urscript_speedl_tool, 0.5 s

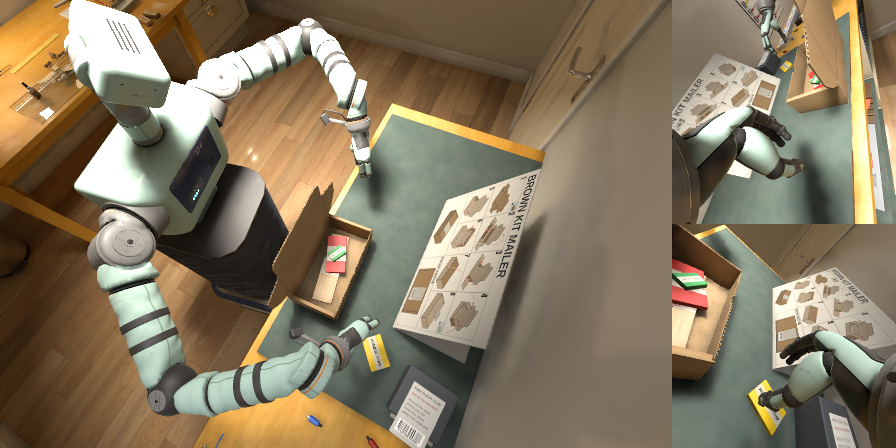R -5 776 79, 8 99 7, 81 -10 57, 55, tips 13 6 104, 18 73 106, 3 73 105. L 15 749 519, 0 100 0, -30 0 95, 30, tips 13 -18 105, 18 -61 105, 3 -61 105. Base. Camera 1734, -7 91 42, 100 7 0

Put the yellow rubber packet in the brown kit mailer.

speedl(in_tool([-0.108, 0.013, 0.095, 0.19, -0.04, 0.63]), a=5) # right
rq_move(33) # right
set_thumb([0.000, -0.005, 0.000]) # right
set_index([0.000, 0.006, 0.000]) # right
set_middle([0.000, 0.005, 0.000]) # right
speedl(in_tool([-0.001, 0.000, 0.000, 0.00, 0.00, 0.00]), a=5) # left
rq_move(160) # left
set_thumb([0.000, 0.000, 0.000]) # left
set_index([0.000, 0.000, 0.000]) # left
set_middle([0.000, 0.000, 0.000]) # left
set_base([0.000, 0.000, -0.002])
